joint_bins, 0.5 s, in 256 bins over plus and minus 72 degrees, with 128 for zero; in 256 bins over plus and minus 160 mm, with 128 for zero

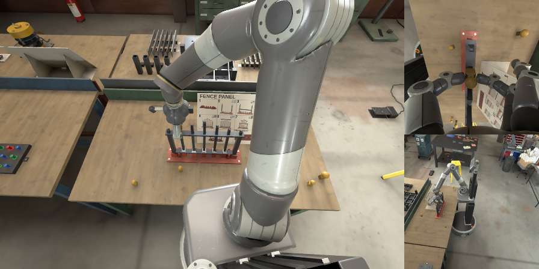R joints 19 25 47 124 -44 47 49, 474 161 282, 5 -1 -100, 98 -21 5, 21, tips 0 -25 157, 30 95 177, 0 19 159, -30 106 171. Torso joints 863. Base. Head -10 58. Camera 8 145 957, 52 -9 -85, -17 -98 0

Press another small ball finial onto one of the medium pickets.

129 125 130 126 131 132 125 63 128 127 127 128 145 116 128 131 128 128 138 120 128 128 128 128 128 128
